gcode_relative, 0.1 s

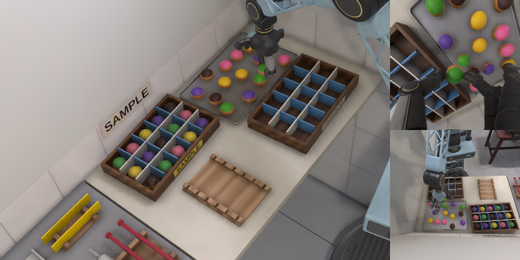R 663 -192 115, 4 -5 -100, 68 -73 6, 39, tips 0 -33 176, 30 111 168, 0 29 178, -30 111 168. Base. Camera 39 1065 1508, 39 -51 -77, -87 -48 -13

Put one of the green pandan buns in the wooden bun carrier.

G91 G1 X-9.5 Y20.9 Z-0.3 A0.1 B0.0 C-1.1 S23.7
